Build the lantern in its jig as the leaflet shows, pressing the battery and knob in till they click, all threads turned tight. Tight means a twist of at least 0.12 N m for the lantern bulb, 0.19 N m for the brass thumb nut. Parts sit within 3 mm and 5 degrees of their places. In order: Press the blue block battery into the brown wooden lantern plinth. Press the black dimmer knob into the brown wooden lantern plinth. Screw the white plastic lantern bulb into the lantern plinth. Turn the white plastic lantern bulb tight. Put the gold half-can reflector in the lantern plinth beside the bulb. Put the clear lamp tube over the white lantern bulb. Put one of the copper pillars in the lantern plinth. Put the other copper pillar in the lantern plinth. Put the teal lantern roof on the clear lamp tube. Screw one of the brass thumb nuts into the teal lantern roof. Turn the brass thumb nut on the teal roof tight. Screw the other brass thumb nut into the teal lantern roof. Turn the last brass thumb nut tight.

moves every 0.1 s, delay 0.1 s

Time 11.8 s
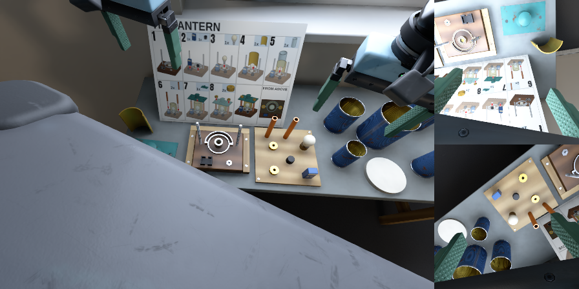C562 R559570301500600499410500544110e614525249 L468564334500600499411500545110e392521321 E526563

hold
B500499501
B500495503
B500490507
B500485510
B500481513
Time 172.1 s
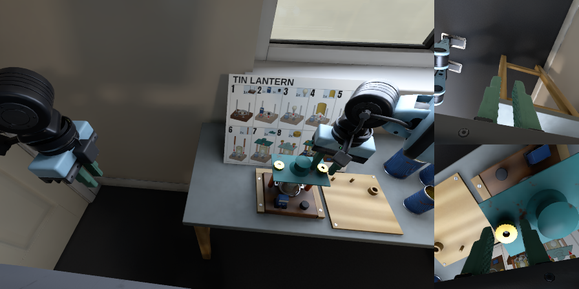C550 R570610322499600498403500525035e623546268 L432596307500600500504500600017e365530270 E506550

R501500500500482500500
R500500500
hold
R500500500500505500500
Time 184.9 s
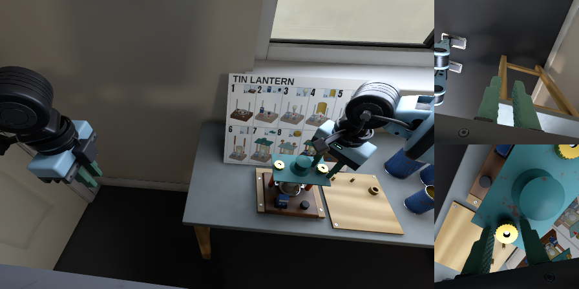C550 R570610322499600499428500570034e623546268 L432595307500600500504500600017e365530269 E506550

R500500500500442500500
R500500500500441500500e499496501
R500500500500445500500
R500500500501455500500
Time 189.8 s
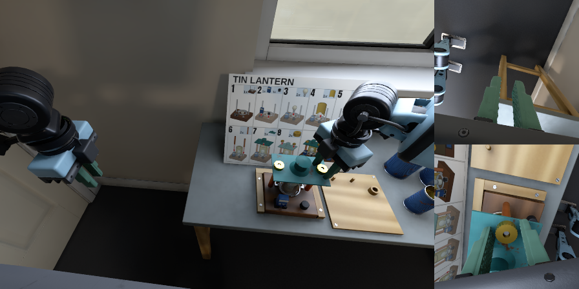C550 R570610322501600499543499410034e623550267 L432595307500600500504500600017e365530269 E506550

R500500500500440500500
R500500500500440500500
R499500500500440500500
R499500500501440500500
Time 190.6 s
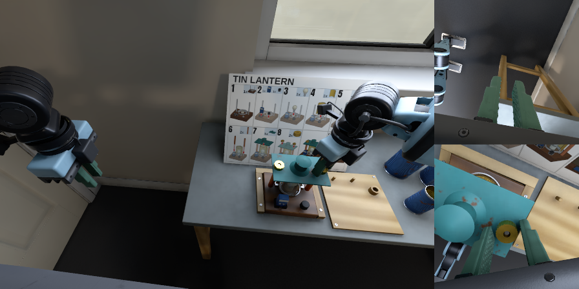C550 R570610322500600500580500559034e623547268 L432595307500600500504500600017e365530269 E506550

R500501500500443500500
R500500500500442500500
R500500500500442500500e500496500
R500500499500443500500
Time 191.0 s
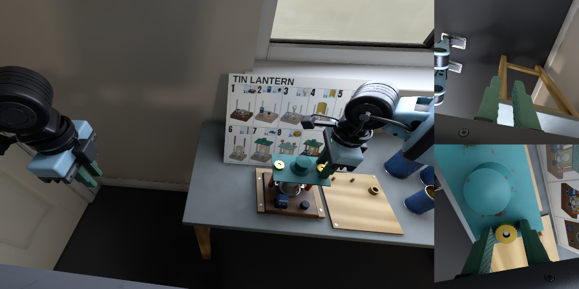C550 R570610322499600500509500600034e623547267 L432595307500600500504500600017e365530269 E506550

R500500500500443500500
R500500500500442500500
R500500500500442500500e500496501
R500500500500443500500
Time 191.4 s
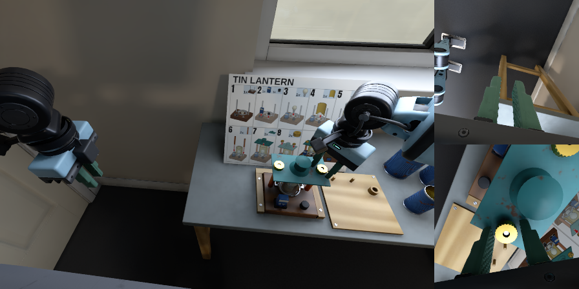C550 R570610322499600499431500572034e623547268 L432595307500600500504500600017e365530269 E506550

R500500500500443500500
R500499500500441500500
R500500500500443500500
R500500500500452500500e500496500
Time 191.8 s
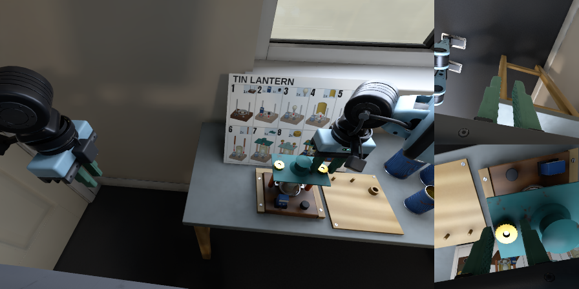C550 R570610322500600498400499495034e623546268 L432595307500600500504500600017e365530269 E506550

R500500500500465500484
R500500500500481500500
hold
hold
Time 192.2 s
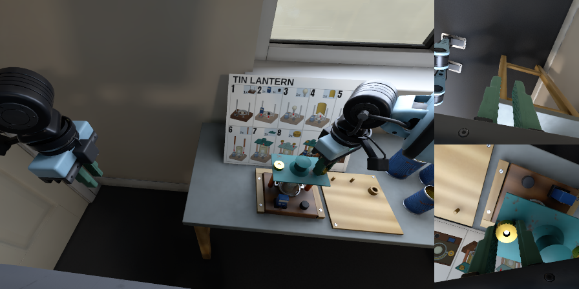C550 R570610322500600498411499454025e623545268 L432595307500600500504500600017e365530270 E506550

R500501500500505500500
R500501500500521500492
R500501500500539500500
R500501500500551500500
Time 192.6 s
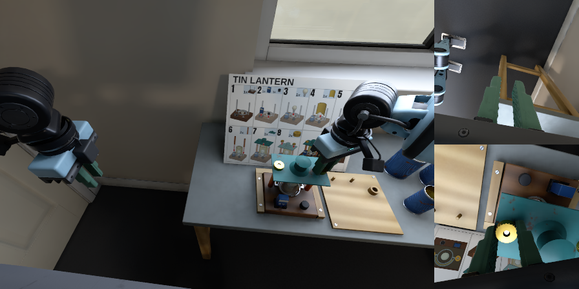C550 R570610322500600498402499482025e623546268 L432595307500600500504500600017e365530270 E506550

R500501500500557500500e501500499
R500501500500559500500
R500501500500559500500
R500501500500559500500
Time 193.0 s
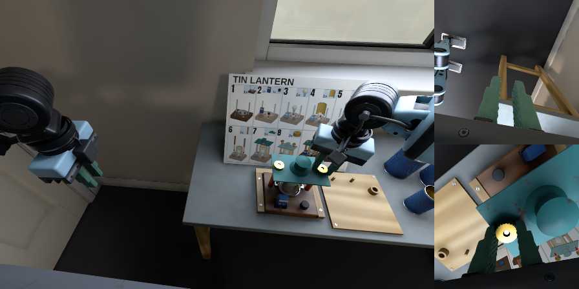C550 R570610322499600499415500553025e623546268 L432595307500600500504500600017e365530270 E506550

R499501500500560500500
R500501500500560500500e500500500
R500501500500559500500
R500501500500559500500
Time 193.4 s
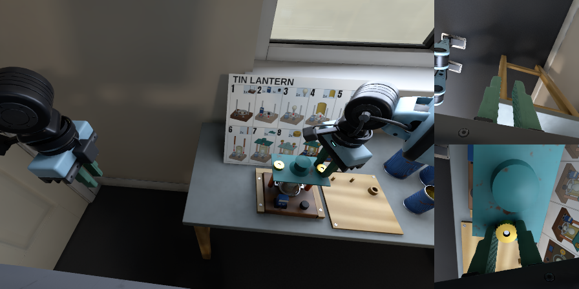C550 R570610322500600500487500599025e623547268 L432595307500600500504500600017e365530270 E506550

R500501500500560501500
R500501500500560501500e500501500
R500501501500559500500
R500501501500559500500
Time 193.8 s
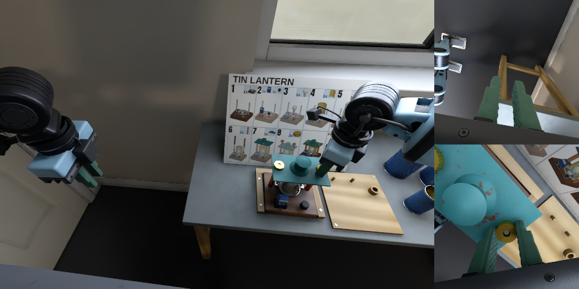C550 R570610322500600500575500566025e623547268 L432595307500600500504500600017e365530269 E506550

R500501500500560500500
R500501500500560500500e499501501
R500501500500558500500
R500501500500554500500
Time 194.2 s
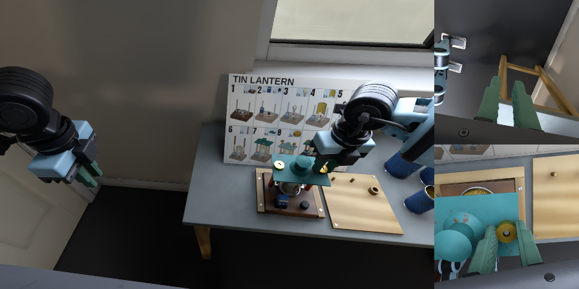C550 R570610322501600500600499495025e623548267 L432595307500600500504500600017e365530269 E506550

R500501500500548501500
R500501500500541501500
R500501500500535500500
R500501500500529500500
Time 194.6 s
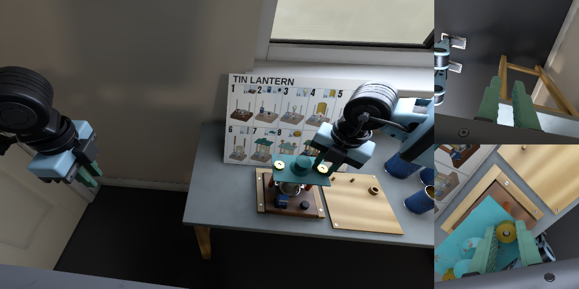C550 R570610322501600500575499434025e623550267 L432595307500600500504500600017e365530269 E506550

R500501500500525500500e500499500
R501501500500521500500
R501500500500516500500
R500500500499509500500
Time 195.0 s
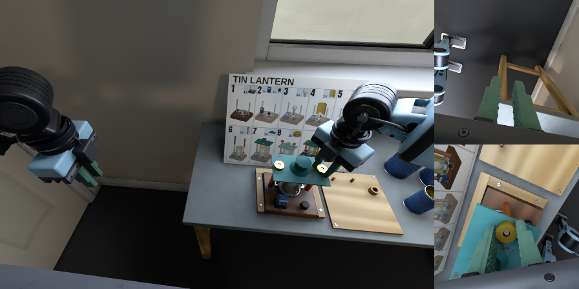C550 R570610322501600500549499413025e623550267 L432595307500600500504500600017e365530269 E506550

hold
R500500500
hold
R500500500500502500500
R500500500500508500500
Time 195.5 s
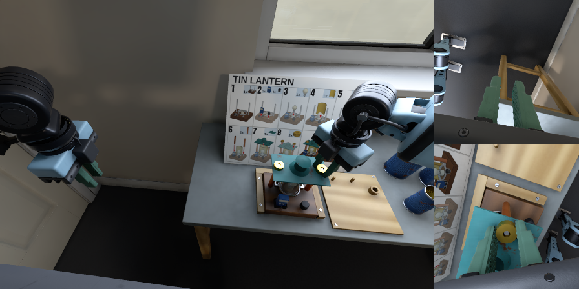C550 R570610322501600499544499410025e623550268 L432595307500600500504500600017e365530269 E506550

R500500500500514500500
R500500500500515500500
R500500500500512500500
R500500500500507500504
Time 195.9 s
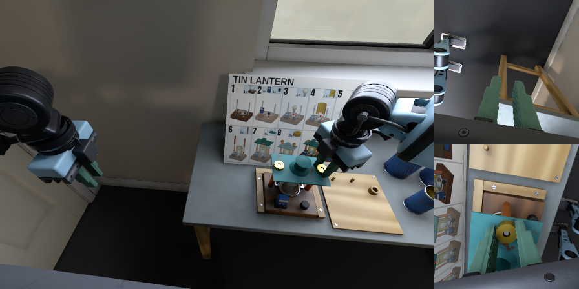C550 R570610322501600499527499404024e623551268 L432595307500600500504500600017e365530269 E506550

hold
hold
hold
hold
R500500500500508500500
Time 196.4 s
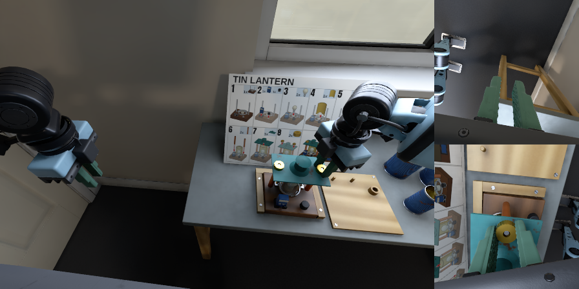C550 R570610322501600499524499403024e623551268 L432595307500600500504500600017e365530269 E506550

R500500500500515500500
R500500500500516500500
R500500500500514500500
R500500500500509500500
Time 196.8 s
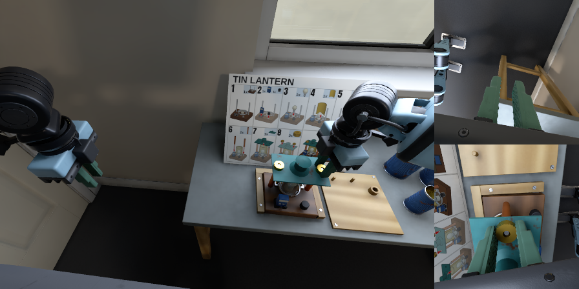C550 R570610322501600499507499400025e623551267 L432595307500600500504500600017e365530269 E506550

hold
hold
R500500500500501500510
hold
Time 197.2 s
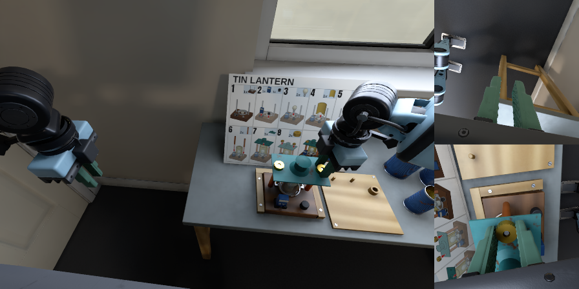C550 R570610322501600499502499400025e623551267 L432595307500600500504500600017e365530269 E506550

hold
hold
R500499500
R500493500
R502486498500499500500
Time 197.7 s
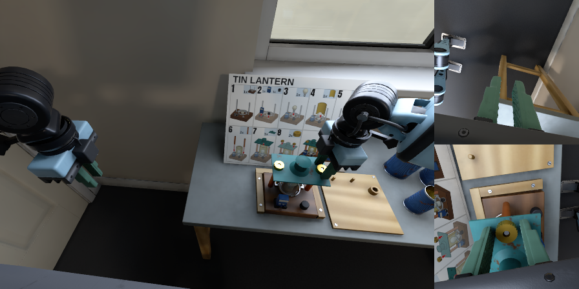C550 R570609322501600499501499400035e623551267 L432595307500600500504500600017e365530269 E506550

R508482492500495500500e509488492
R515481483500490500500
R526481472501484500500
R534483463501479500500
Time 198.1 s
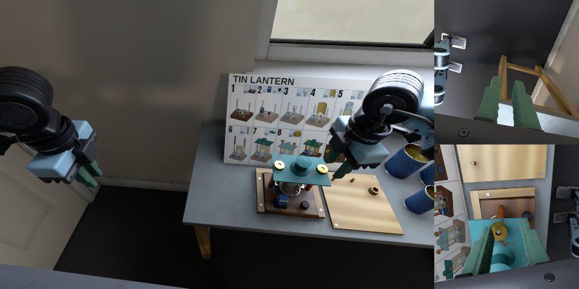C550 R577601315501600500515500401035e629546260 L432595307500600500504500600017e365530269 E506550

R538486459500476500500
R538488458499476500500
R537492459499477500500
R534496463500479500500
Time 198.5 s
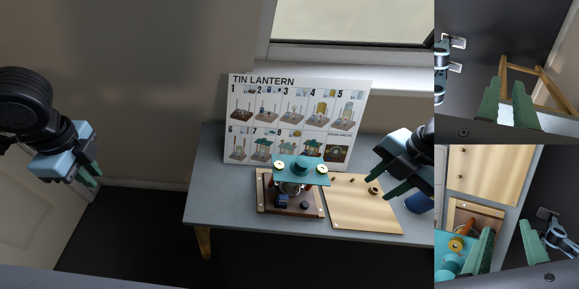C550 R591596299500600500544500410035e638544244 L432595307500600500504500600017e365530269 E506550

R525499472500484500500
R516500483499490500500
R507500493499495500500
R502500498
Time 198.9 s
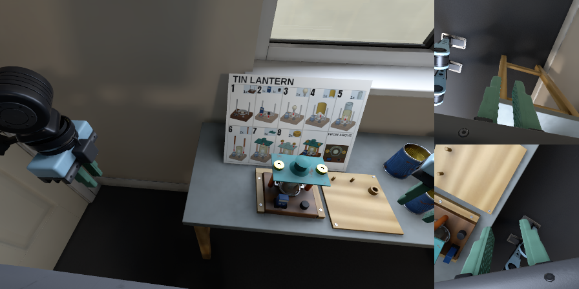C550 R600595289500600500562500421035e643542227 L432595307500600500504500600017e365530269 E506550

hold
hold
hold
hold
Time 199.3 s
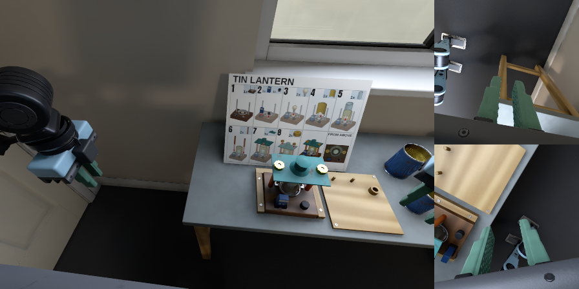C550 R600595289500600500562500422035e644542226 L432595307500600500504500600017e365530269 E506550

hold
hold
hold
hold
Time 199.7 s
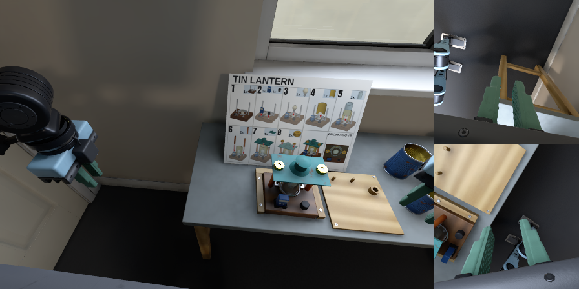C550 R600595289500600500562500422035e644542226 L432595307500600500504500600017e365530269 E506550

done
